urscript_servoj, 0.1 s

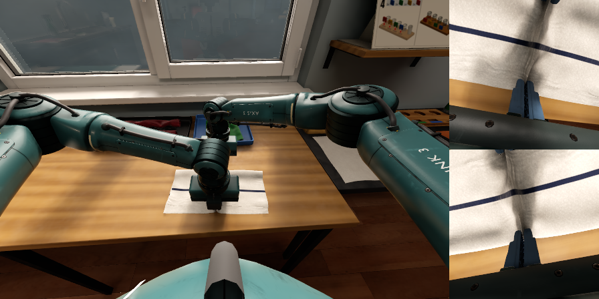R joints 94 2 -109 64 -70 80 -121, 490 18 22, -16 -1 -99, 1 100 -1, 3. L joints 93 20 -104 116 79 -78 97, 361 22 22, 13 0 -99, -1 -100 0, 3. Torso joints 311. Base. Head 0 41. Camera 113 0 446, 75 0 -66, 0 -100 0
servoj([1.6434, 0.0388, -1.9073, 1.1240, -1.2179, 1.3942, -2.1122]) # right
rq_move(248) # right
servoj([1.6160, 0.3446, -1.8103, 2.0290, 1.3794, -1.3671, 1.7015]) # left
rq_move(249) # left
set_torso([0.311])
set_base([0.000, 0.000, 0.0000])
set_head([-0.0011, 0.7221])

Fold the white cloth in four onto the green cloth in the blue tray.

servoj([1.6659, 0.0448, -1.8935, 1.1334, -1.2071, 1.4152, -2.1075]) # right
rq_move(252) # right
servoj([1.6382, 0.3511, -1.7847, 2.0379, 1.4121, -1.3885, 1.6957]) # left
rq_move(252) # left
set_base([0.000, 0.000, 0.0001])
